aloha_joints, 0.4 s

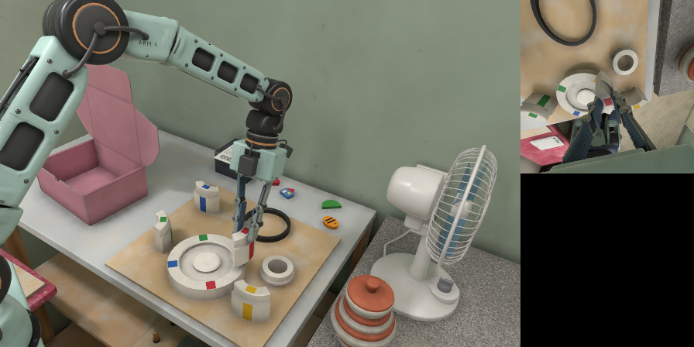R joints -20 40 -22 85 6 73 -23, 513 19 135, -27 -14 -95, 38 -92 3, 23. Torso joints 400. Camera 98 -525 711, 53 65 -54, 79 -61 5
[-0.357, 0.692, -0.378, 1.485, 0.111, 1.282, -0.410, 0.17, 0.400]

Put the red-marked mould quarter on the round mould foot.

[-0.386, 0.617, -0.482, 1.643, 0.286, 1.255, -0.016, 0.00, 0.400]
